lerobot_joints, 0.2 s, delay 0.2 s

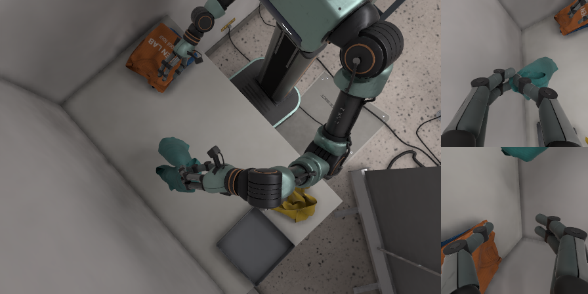R joints -37 -6 112 37 -20 -41, 407 -174 192, 85 19 -49, 50 0 87, 70, tips 0 -45 145, 12 43 146, -12 43 146. L joints 26 28 121 63 -96 21, 548 181 528, 47 -58 -66, -81 0 -59, 0, tips 0 4 145, 12 -7 148, -12 -7 145. Torso joints 941. Base. Camera 500 247 1322, -7 -8 -99, -79 62 0
{"right_j1.pos": -36.9, "right_j2.pos": -5.9, "right_j3.pos": 112.3, "right_j4.pos": 36.6, "right_j5.pos": -19.8, "right_j6.pos": -41.2, "right_grip.pos": 56, "right_thumb_x.pos": 0.0, "right_thumb_y.pos": -44.7, "right_thumb_z.pos": 145.5, "right_index_x.pos": 11.5, "right_index_y.pos": 42.6, "right_index_z.pos": 146.4, "right_middle_x.pos": -11.5, "right_middle_y.pos": 42.7, "right_middle_z.pos": 146.4, "left_j1.pos": 26.3, "left_j2.pos": 27.6, "left_j3.pos": 120.6, "left_j4.pos": 63.3, "left_j5.pos": -95.8, "left_j6.pos": 21.3, "left_grip.pos": 0, "left_thumb_x.pos": 0.0, "left_thumb_y.pos": 3.7, "left_thumb_z.pos": 145.2, "left_index_x.pos": 11.5, "left_index_y.pos": -6.7, "left_index_z.pos": 147.7, "left_middle_x.pos": -11.5, "left_middle_y.pos": -7.4, "left_middle_z.pos": 144.7, "t1.pos": 940.9, "forward.pos": 0.0, "left.pos": 0.0, "turn_left.pos": 0.0}

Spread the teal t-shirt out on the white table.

{"right_j1.pos": -35.0, "right_j2.pos": -7.1, "right_j3.pos": 111.0, "right_j4.pos": 33.8, "right_j5.pos": -20.8, "right_j6.pos": -39.9, "right_grip.pos": 56, "right_thumb_x.pos": 0.0, "right_thumb_y.pos": -45.2, "right_thumb_z.pos": 145.4, "right_index_x.pos": 11.5, "right_index_y.pos": 42.5, "right_index_z.pos": 146.4, "right_middle_x.pos": -11.5, "right_middle_y.pos": 42.6, "right_middle_z.pos": 146.5, "left_j1.pos": 26.9, "left_j2.pos": 27.6, "left_j3.pos": 117.2, "left_j4.pos": 63.5, "left_j5.pos": -94.9, "left_j6.pos": 19.3, "left_grip.pos": 0, "left_thumb_x.pos": 0.0, "left_thumb_y.pos": -23.9, "left_thumb_z.pos": 126.1, "left_index_x.pos": 11.5, "left_index_y.pos": 19.6, "left_index_z.pos": 133.2, "left_middle_x.pos": -11.5, "left_middle_y.pos": 11.9, "left_middle_z.pos": 135.3, "t1.pos": 940.9, "forward.pos": -7.8, "left.pos": 37.3, "turn_left.pos": 3.8}
